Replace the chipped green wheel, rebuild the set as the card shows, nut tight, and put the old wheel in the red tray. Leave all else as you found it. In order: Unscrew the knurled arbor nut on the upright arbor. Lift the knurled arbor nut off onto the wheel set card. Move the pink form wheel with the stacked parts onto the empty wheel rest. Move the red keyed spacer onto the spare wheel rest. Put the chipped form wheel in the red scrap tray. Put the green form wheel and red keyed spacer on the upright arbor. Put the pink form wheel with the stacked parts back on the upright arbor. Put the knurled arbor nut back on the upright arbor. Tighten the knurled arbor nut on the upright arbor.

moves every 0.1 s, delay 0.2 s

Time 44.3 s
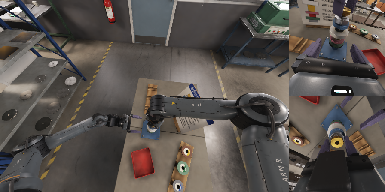C561 R512666290500600500443500582050e578568276 L492682292594534495494500400094e375623251

R500499501500559500500e500499500
R500500500500559500500e501502500
R500500500500559500500e499497500 Le501501500
R500501499499558500500e500501500
R500499500500554500500
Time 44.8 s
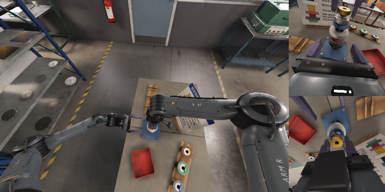C561 R512666290500600500549500587050e578568276 L492682292594534495494500400094e375623251

R500500500500546500500e502509500
R500501500500527500500
R500500500500509500500
hold
R500500500500500500500
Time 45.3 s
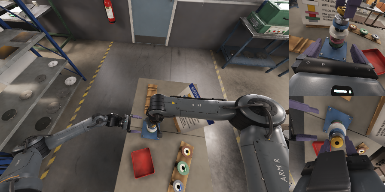C561 R512666290500600500592500539050e579571276 L492682292594534495494500400094e375623251

R500500500500500500460
R500500500500500500460
R500500500500500500460
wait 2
R500500500500500500460
R500500500500500500490
R500500500500500500490
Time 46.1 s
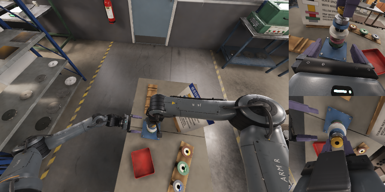C561 R512666290500600500592500539039e579571275 L492682292594534495494500400094e375623251

R500500500500500500490
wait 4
R500500500500480500500
R500500500500459500500
R500500500500448500500e496488501
R500500500500444500500
R500500500500442500500e494484501
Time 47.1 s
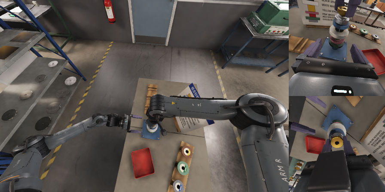C561 R512666290500600500562500579039e578567276 L492682292594534495494500400094e375623251

R500500500500441500500
R500500500500441500500
R500500500500441500500e493483500
R500500500500441500500
R500500500500441500500
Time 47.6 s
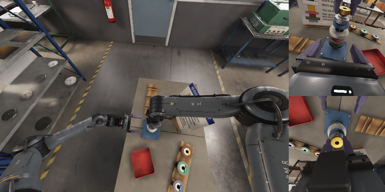C561 R512665290500600500457500590039e574558276 L492681292594534495494500400094e375623251

R500500500500441500500e490484500
R500500500500441500500
R500500500500441500500
R500500500500441500500e488482498
R500500500500441500500
